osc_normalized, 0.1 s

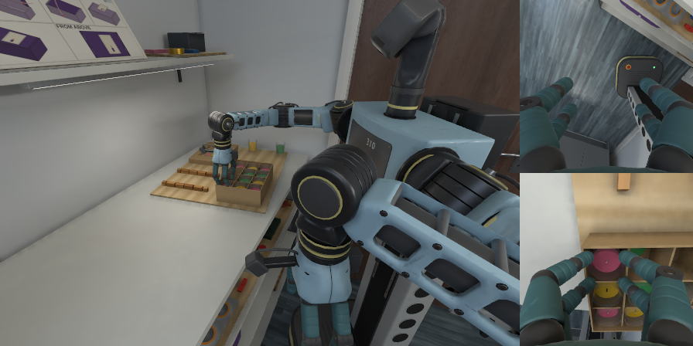R 487 -266 95, 0 0 -100, -33 -94 0, 28, tips 18 -22 131, 19 22 131, -19 23 131, -19 -22 131. L 331 331 209, 0 0 -100, 0 -100 0, 76, tips 19 46 131, 19 -46 131, -19 -46 131, -19 46 131. Base. Camera 423 534 555, -7 -87 -48, -100 8 1

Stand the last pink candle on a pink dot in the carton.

[0.000, 0.000, 0.000, 0.000, 0.000, 0.000, 0.42, -0.001, -0.007, 0.000, 0.000, -0.009, 0.001, 0.000, 0.000, 0.000, 0.000, -0.005, 0.007, 0.000, 0.000, 0.000, 0.000, 0.000, 0.000, -0.36, 0.000, 0.000, 0.000, 0.000, 0.000, 0.000, 0.000, 0.000, 0.000, 0.000, 0.000, 0.000, 0.000, 0.000, 0.000]
